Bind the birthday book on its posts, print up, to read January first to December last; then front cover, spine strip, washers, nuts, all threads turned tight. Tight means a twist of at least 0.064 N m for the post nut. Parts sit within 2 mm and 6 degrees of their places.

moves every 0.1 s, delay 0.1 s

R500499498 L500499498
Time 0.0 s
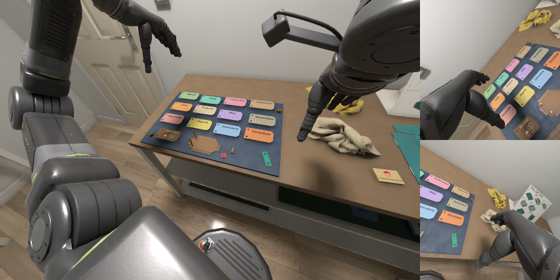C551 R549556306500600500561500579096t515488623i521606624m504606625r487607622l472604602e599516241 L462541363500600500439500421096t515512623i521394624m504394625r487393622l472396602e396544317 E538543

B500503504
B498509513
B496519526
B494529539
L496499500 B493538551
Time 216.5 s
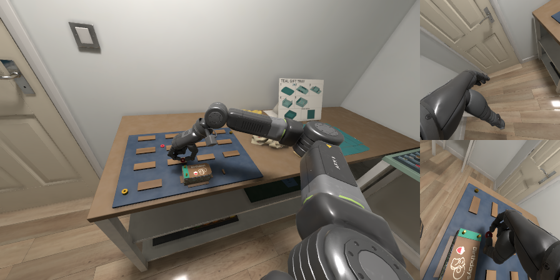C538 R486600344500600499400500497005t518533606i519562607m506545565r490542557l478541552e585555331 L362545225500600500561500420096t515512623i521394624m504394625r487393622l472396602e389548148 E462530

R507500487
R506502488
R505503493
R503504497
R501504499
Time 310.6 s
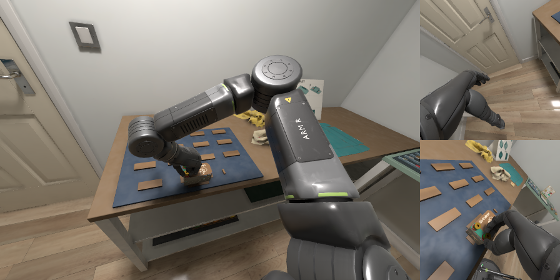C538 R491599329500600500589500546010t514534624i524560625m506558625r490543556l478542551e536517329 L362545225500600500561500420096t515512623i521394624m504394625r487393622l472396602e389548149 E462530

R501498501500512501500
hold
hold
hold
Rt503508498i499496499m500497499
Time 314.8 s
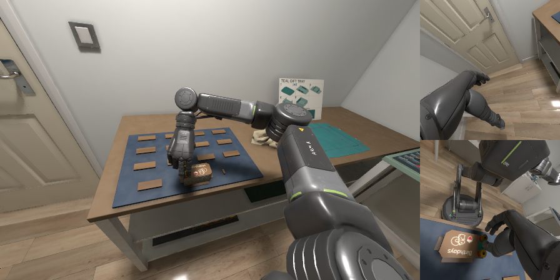C538 R491594330500600500507500400020t515529624i524565625m506564625r490541566l479539559e563547338 L362545225500600500560500420096t515512623i521394624m504394625r487393622l472396602e389548148 E462530

R500502499501437500500e455475498
R501504500501441500500e462462493
R502508500501452499500e470465491
R502510500501466500500e480481494
R502508500501481500500
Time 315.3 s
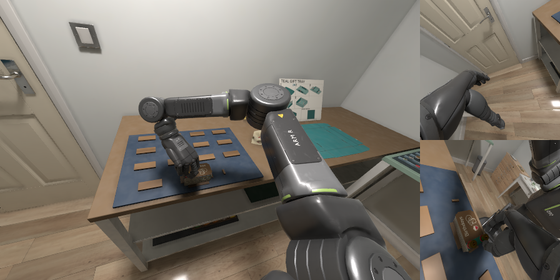C538 R491597330500600500584500446020t515529624i524565625m506564625r490541566l479539559e543536337 L362545225500600500561500420096t515512623i521394624m504394625r487393622l472396602e390549149 E462530

R502505500500492500500
hold
hold
hold
R501499500t500503500i500497500m500496500
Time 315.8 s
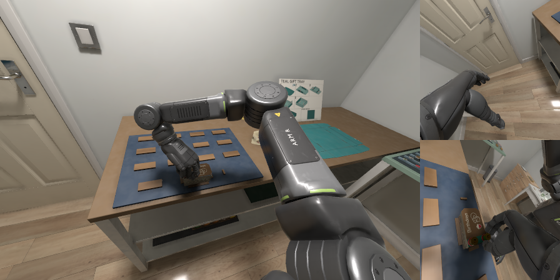C538 R491599330500600500590500457020t515529624i524565625m506564625r490541566l479539559e540534337 L362545225500600500561500420096t515512623i521394624m504394625r487393622l472396602e389548148 E462530

Rt500504500m500495500
Ri500496500
Rt500503500i500496500m500495500
Rt500498500m500498500
Ri500496500m501500500
Rt501503499i499500500m500498499
Rt501508498i499498499m500496498r500500498l500501499
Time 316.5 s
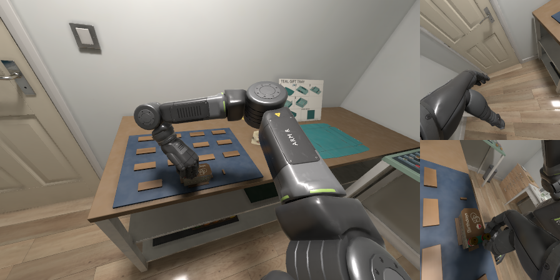C538 R491599330500600500590500456014t515531624i524559625m506560626r490541566l479539559e540534337 L362545225500600500561500420096t515512623i521394624m504394625r487393622l472396602e389548149 E462530

Rt501509498r500500497l501500497
Rt500507499i500497499
R501499500500509500500r500500497l501501497
R502499500500530500500r500500497l501501498
R502500500500551501500i499497499l500500498e523505503
R502500501500562501500r500500497l500500498
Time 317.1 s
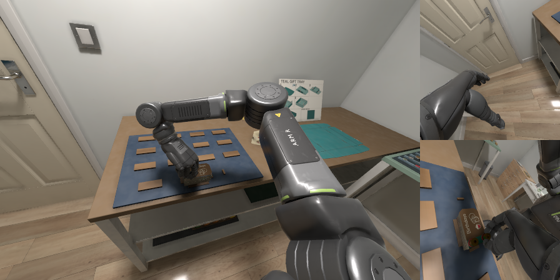C538 R491599330500600500583500444011t515533624i524560625m506559625r490541562l479540555e542535337 L362545225500600500561500420096t515512623i521394624m504394625r487393622l472396602e390548149 E462530

R502499501500564500500t502507498m500496498l500500498e540501500
R502499500500565500500t502508498i499497499m500495498r500501497l500501498
R502499500500564500500t502509497i499496499m500494498l500501498e553500494
R502499500500565501500r500501498
R502500500500564501500m499494498l500501499
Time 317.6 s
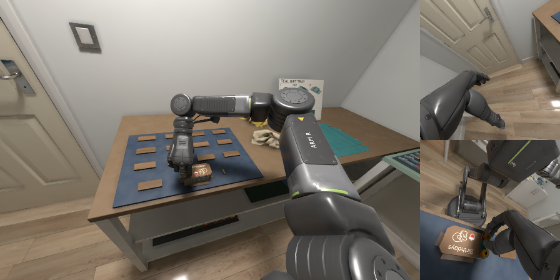C538 R491599330501600501494501400010t514534624i523560625m507559625r490541558l479540552e561537337 L362545225500600500561500420096t515512623i521394624m504394625r487393622l472396602e389548148 E462530

R502500500500564501500r499501498l500501499
R502499500500562501500
R502499499500556501500
R502499499500551501500
R501500499501546501500
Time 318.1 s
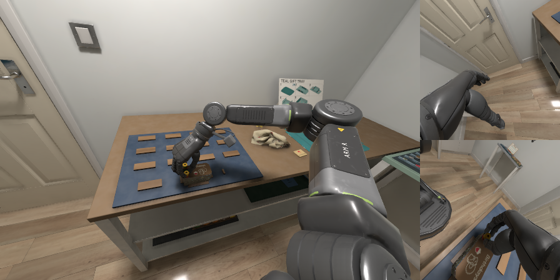C538 R491599330501600500412500453010t514534624i523560625m506559625r490542556l478542551e586539329 L362545225500600500561500420096t515512623i521394624m504394625r487393622l472396602e389548149 E462530

R501500499501543500500
R501499498500541500500e510500494
R501499499500541500500e504509500
R501500499500543500500e498513505
R501500500500544500500e488510510
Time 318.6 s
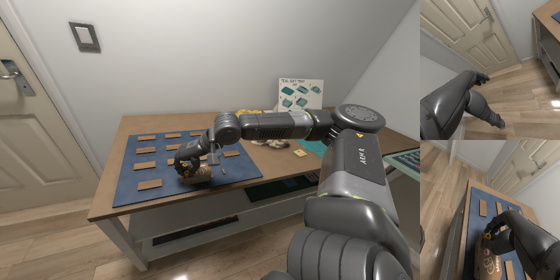C538 R491599330500600500402500522010t514534624i523560625m506559625r490542556l478542551e593540325 L362545225500600500561500420096t515512623i521394624m504394625r487393622l472396602e389548149 E462530

R500500500500547500500
R500499499500551500500
R500500499500556500500
R500500500500560500500e435479520
R499500500500563500500
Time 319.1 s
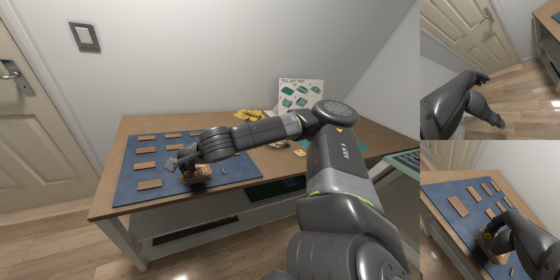C538 R491599329500600500448500585010t515534624i524560625m506558625r490542556l478542551e580539332 L362545225500600500561500420096t515512623i521394624m504394625r487393622l472396602e389548149 E462530

R499500500500564499500e426477509
R500500499500564499500e430470499
R500499500500565499500e438461490
R500499500500561499500e451471489
R500499500500547500500e468482491
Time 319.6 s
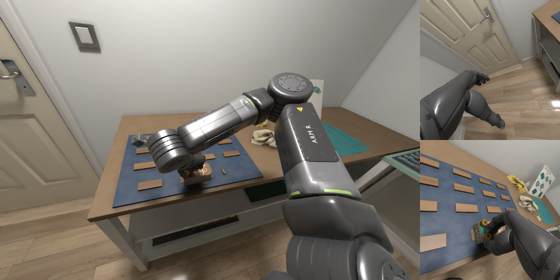C538 R491599329500600500547500589010t514534624i523560625m506558625r490542556l478542551e548527335 L362545225500600500561500420096t515512623i521394624m504394625r487393622l472396602e389548149 E462530

R501500500499533500500e480487492
R501499500499525500500
R501499499499523500500e486486491
R501500500499522500500e480468479
R501499501500518501500e479463474
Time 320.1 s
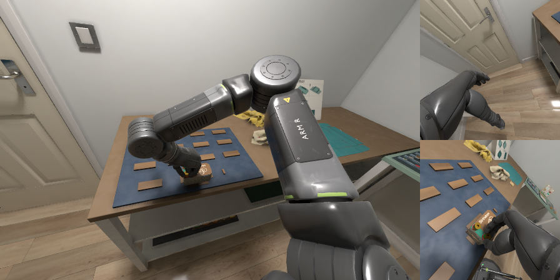C538 R491599329500600500588499548010t514534624i523560625m506558625r490542556l478542551e537520331 L362545225500600500561500420096t515512623i521394624m504394625r487393622l472396602e389548149 E462530

R501498501500511501500
R501499500
hold
hold
Lt513498501i501492497m500491499r500504500l500505503
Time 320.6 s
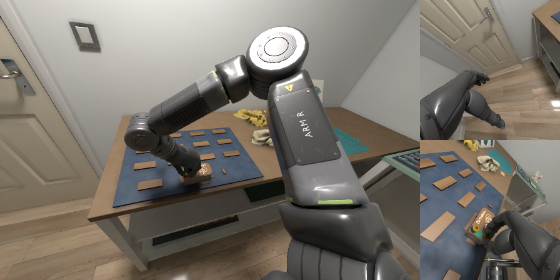C538 R491598329500600500595500533010t514534624i523560625m506557625r490542556l478542551e533510324 L362545225500600500561500420096t515512623i521394624m504394625r487393622l472396602e389548149 E462530

Lt515498501i502495498m500487497r500513503l499511505
Lt515498500i503495498m501487496r498513503l497511506
Lt514500499i502495498m501487495r495514502l497512505
Lt513500498m500487494r497514501l498512504
Lt511500498i500495497m500487494r499514500l498512503
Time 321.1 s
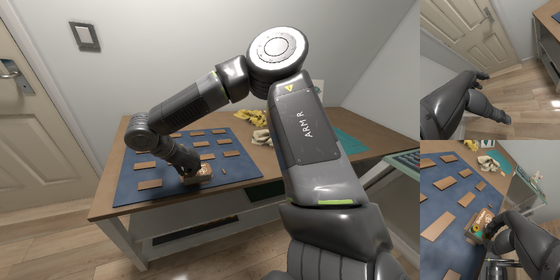C538 R491598329500600500594500533010t514534624i523560625m506557625r490542556l478542551e533510324 L362545225500600500561500420096t533510623i524389622m505379621r485407624l469408608e389548149 E462530

Lt512500497i500495497m500488493r501513499l499512502
Lt509500498i500495497m500489493r501513499l499512502
Lt508500498m500491494r502513498l501512501
Lt508500498m500494496r502512497l502511500
Lt512499496i501495497m500496497r502512497l504511500
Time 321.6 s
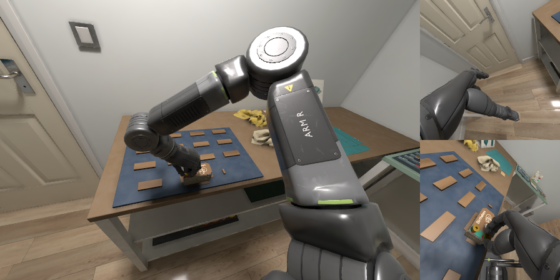C538 R491598329500600500594500533010t514534624i523560625m506557625r490542556l478542551e533510324 L362545225500600500561500420096t550510620i524385620m505360611r485429623l467427612e389548149 E462530

Lt513499495i501495497m500496498r501512496l504511499
Lt513499494i501495497r501512495l504510498
Lt512498494i500495497m500497498r502511495l504510498
Lt511498495i500495497m500496497r502511494l505510497
L503497500t509499495i500495497r502510494l504510496
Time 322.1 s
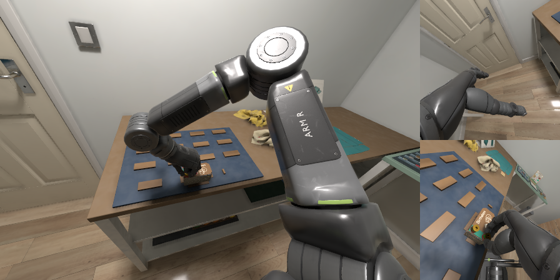C538 R491598329500600500594500533010t514534624i523560625m506557625r490542556l478542551e533510324 L362545225500600500561500420096t568509612i524384620m504354608r488447617l473444611e389548149 E462530

Lt509498495i501495497m500497498r501510493l504508497
Lt510497493i501495497m500497497r501509493l502506497
Lt510497493i501495497m500497497r501509492l502505497
Lt509498494i500495497r501509492l501503498
Li500495497r501508492l502502498
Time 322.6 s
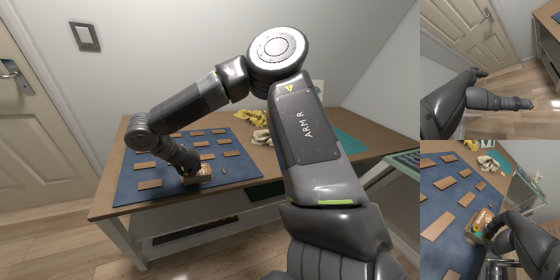C538 R491598329500600500594500533010t514534624i523560625m506557625r490542556l478542551e533510324 L363544225500600500561500420096t584505603i525380618m504348603r490463606l478457606e389548149 E462530

Rt501505499i500497499m500498499 L504500501500501500500t506498496i500495497r501506493l502502498
Rt500501500i500499500m500499500 L510504505501504500500t508497493i501495497r501503494
R501497500500496500500t500499500i500501500m500501500 L518511510502509500500t508497493i501495497r500502495l502501498
R501492500500487500500t500498500i500502500m500502500 L529519517502515500500t509496491i501495496r500501496l502501498
R501488500500472500500t500498500i500503500m500502500e512488495 L537526523503520500500t508496491i500495496r500501496
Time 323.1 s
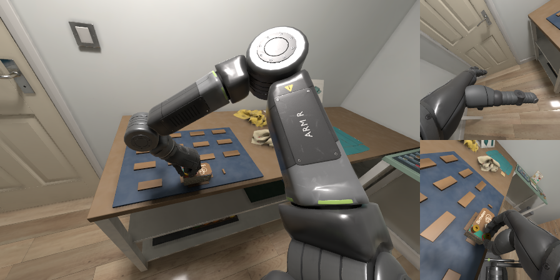C538 R491598329500600500594500534011t514533624i524560625m506558626r490542556l478542551e533510324 L366546227500600501556501417096t596502594i525374613m504347602r491471596l479460603e390549148 E462530

R502488500500454500500t500497500i500503500m500502500e523489497 L543530527504523500500t508496491i500496496r500500496l502501498
R503492499500441500500t500499500m500504500r500499502l500499501e538502507 L545531527504524499500t506497492i500495495r500500496l502501498
R503496499500434500500t501499500m500504500r500499504l500499504e553519517 L547532528504525499500t505497493i501494494r500500496l502501497
R502498500500434501500t501499500i500501500l500499503e562532519 L546531529504524499500t506496492i501492493r500500496l502501497
R501499501500434501500r500499506l501499505 L546532530504524499500t504498495i501492492r500500496l503501497
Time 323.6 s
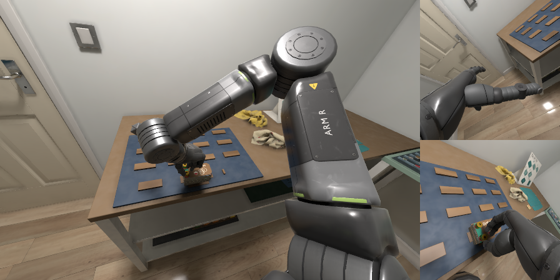C538 R491595330500600499535500594018t514530624i524564625m506564626r490541559l478541553e553513328 L387562241502600507519506402096t607496580i526365605m504347602r491472589l479463599e391552146 E462530

R501500500500436501500 L544532529504524499500t504497494i501493493r500500496l503502497
R501499500501437500500r500500504l500500503 L543531527504524500500t505496490r500499496l503502496
R502499500501440500500r500500502l500500502 L540529525504522500500t506495489r500499496
R502499501501445501500r500500502e557533487 L537526523504520499500i500499498r500499496l502501497
R501499501500450501500 L534524522503518499500t503497494i500498498r500499496l502501497
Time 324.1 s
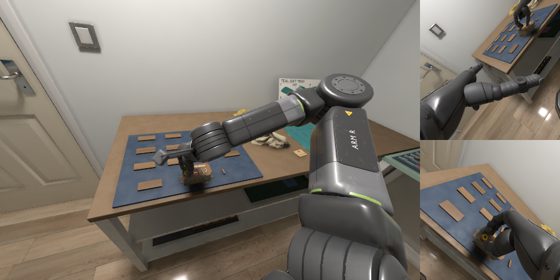C538 R491595329501600500445501584020t514529624i524565625m506564626r490540564l478540558e579526328 L405576253505599510484511402096t615490568i527356597m504347602r491471583l481466594e388552150 E462530

R501499501499453501500l501500501 L532522520503517499500t504495491i500497497r500499496l502501497e489495523
R500499501500455501500e519525495 L530522519503516500500t503496492i500497496l502501497e489495525
R500499501500457501500e510529501 L528520519503516500500i500499499l502501497
R500500501500457500500l500499501e501530507 L528521519503516500500i500499499l502501497
R501499501500455500500e494524510 L529520520503516499500l502500497
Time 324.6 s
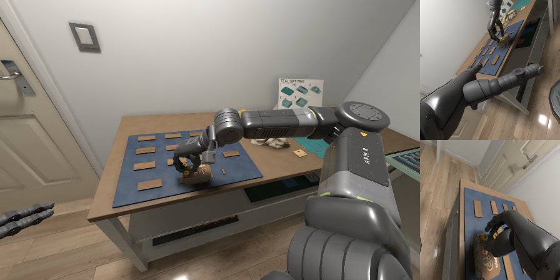C538 R491595329500600500402500522020t514529624i524565625m506564626r490540566l479540559e593539324 L420587262509599513457515411096t620484556i527355595m504347602r491470577l481467590e383550162 E462530

R501500500500453500500 L530522519503516499500l502500497
R500499500500448500500e476520516 L534522520503517500500l502500497
R499498500500442500500 L541521522504519500500l502501496
R500500499500438501500 L547520522
R499499499500438501500 L550516520502501500500l502500496
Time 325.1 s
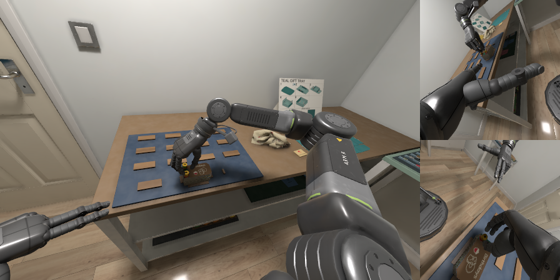C538 R491594330501600500417501444020t514529624i524565625m506564626r490540566l478539560e585548331 L436597273514598514434519427096t620484556i527354594m504347602r491470577l481468586e378551180 E462530

R499498499500440501500e448499517 L552511516501491500500e501500550
R499499498500438500500e444493514 L556507514501487500500l502500496e505509556
R500499499501436500500 L559506515501486500500l502500496
R500499499501434500500e446491506 L561504516501484500500l502500496
R500500499501435500500e451481501 L560503516501483499500l502500496
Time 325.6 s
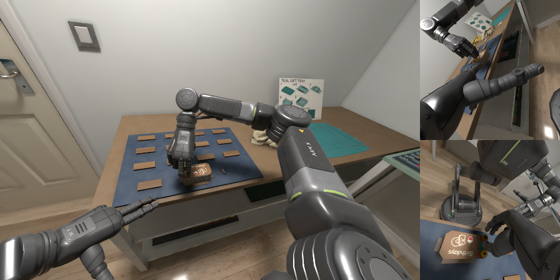C538 R491594329499600499505499400020t514529624i524565625m506564626r490540566l478539560e560548338 L462604281512598516441519422096t620484556i527354594m504347602r491470577l481468581e379554207 E462530

R499502499501438500500e457467496 L560502516501483499500l501500496
R500505498502445499500e465461492 L560502515502483499500l501500496
R500509499501458499500e475469492 L558502514501484500500l502500496
R501510499501472500500e482481494 L553502512501486500500l502500496
R501508499500486500500e493491497 L539503509501489500500
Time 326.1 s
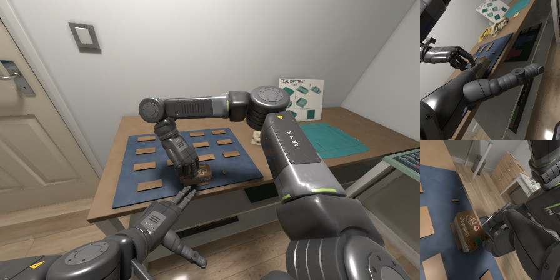C538 R491597329500600500584500446020t514529624i524565625m506564626r490540566l478539560e542536337 L490606289508598519464521409096t620484556i527354594m504347602r491470577l481468577e399566244 E462530

Re497497499 L525501506501493500500l502499496
L512500502
hold
hold
hold
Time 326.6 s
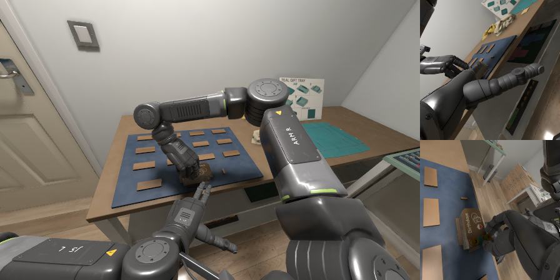C538 R491599329500600500590500456020t514529624i524565625m506564626r490540566l478539560e540533335 L502607292506598520474521406096t620484556i527354594m504347602r491470577l481468572e413569256 E462530

hold
hold
L499500499
R499498498 L498500498
L498500498
hold
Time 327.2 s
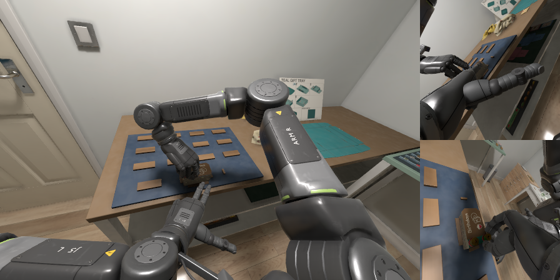C538 R491598329500600500590500456020t514529624i524565625m506564626r490540566l478539560e540533335 L501607292506598520474521406096t620484556i527354594m504347602r491470577l481468572e413569256 E462530

R499499499
hold
Ri500499500m501499500 Li500499499
Rt501504501i500495500m501494500 L502499502500498500500
L506499507500494500500
R500499499500514500500t500504500i500494500m500494500 L511500515500489500500i500499499
R501499499500535500500t500506500i500494500m500499500e514503502 L516501522500485500500
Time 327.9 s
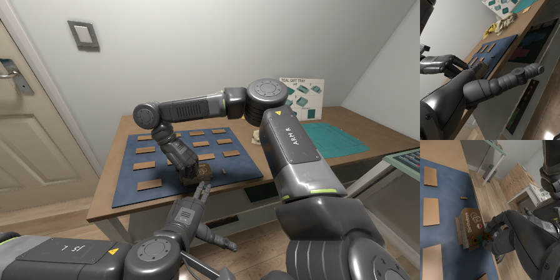C538 R491598329500600500590500456014t515532625i524561626m507561626r490540566l478539560e540533335 L502607293505598520477521405096t620484556i527354593m504347602r491470577l481468572e414569257 E462530

R501499500500553500500t500503499i499498500m499498499 L518501528500482500500
R500499500500559500500t501508498i499498499m499496498r500500499l501500499e532503502 L518501530500481500500
R500499499500560500500t503512496i499497498m499492496r500500497l501500497 L512503529500485500500i500500501e529501513
R500499499500561500500i499496498 L504504527
R500498499500560500500i499495498r500500497 L498505523
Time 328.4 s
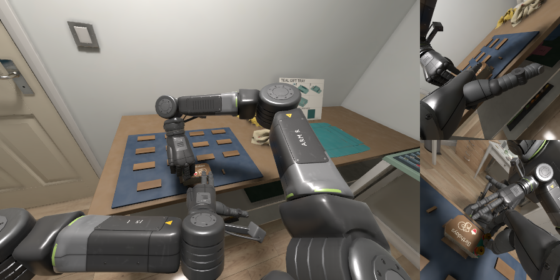C538 R490599329500600500534500406010t514534624i524559626m506560626r490540565l479539559e550534336 L509608306500598520503520402096t620484556i527353592m504347602r491470577l481468572e431571265 E462530

R500499498500560501500r500500497l501501497 L496507517i500499498e499508498
R501498498501560501500t501510497 L497509510i500499498e500514497
R501498498500560501500m500494498r500500497 L498510504501500500500e500518496
R501498499500558500500r500501497l500500498 L499510500i500498498e501518496
R500499498500556500500e543505482 L499509499i500498498e501516495
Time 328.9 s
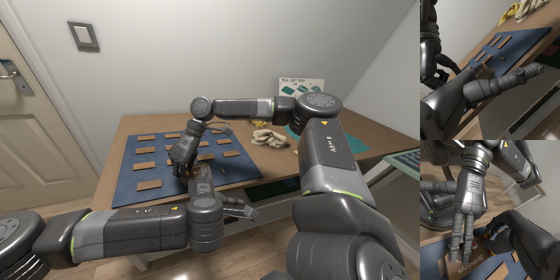C538 R491599329500600500440500420010t515534624i524559625m506559625r490540560l479540555e575536332 L508612314499598520505520402096t620484556i527355596m504346601r491470577l481468572e431575264 E462530

R500499498500552500500r500501497l500500498 L500508499e502513496
R500499498500546501500 L500506499i500499499m499501502
R500498498500541501500 Li501499498
R499498498500535500500r500501499l500501499e512500493 Li501499498m500503504
R499498499500522500500 Li502500499
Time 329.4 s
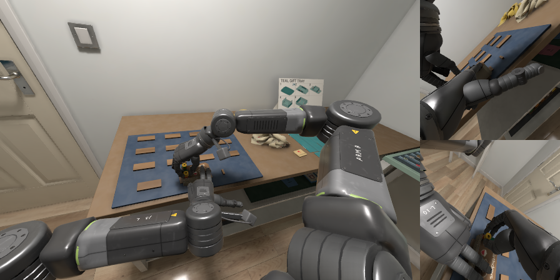C538 R491599329500600500400500490010t515534624i524559625m506559626r490541557l479540552e590537325 L508615315499597523505523403096t620484556i527352592m504341595r491470577l481468572e431580263 E462530

Li501503505m501504505
Rr499501499l500501499 Li501503505
hold
Li500503505m501504505
Li499501502
